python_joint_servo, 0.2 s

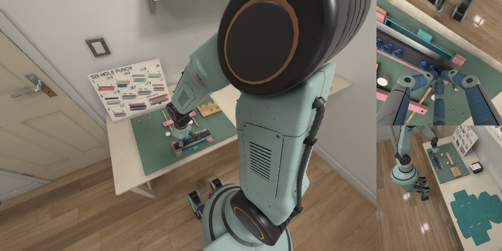R joints -12 12 130 -4 29 -74, 330 73 876, 0 0 -100, 1 100 0, 8, tips 0 -12 146, 10 6 146, -11 6 146. Torso joints 233. Base. Head -26 56. Camera 39 179 1469, 51 -25 -83, -44 -90 0
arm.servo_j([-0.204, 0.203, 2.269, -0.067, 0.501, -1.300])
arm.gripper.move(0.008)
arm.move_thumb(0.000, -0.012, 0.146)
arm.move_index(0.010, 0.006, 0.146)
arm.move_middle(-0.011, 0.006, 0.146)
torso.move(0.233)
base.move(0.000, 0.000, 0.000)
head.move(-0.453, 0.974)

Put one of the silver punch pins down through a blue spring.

arm.servo_j([-0.205, 0.205, 2.271, -0.072, 0.495, -1.294])
arm.gripper.move(0.000)
arm.move_thumb(0.000, -0.009, 0.144)
arm.move_index(0.007, 0.004, 0.144)
arm.move_middle(-0.008, 0.004, 0.144)
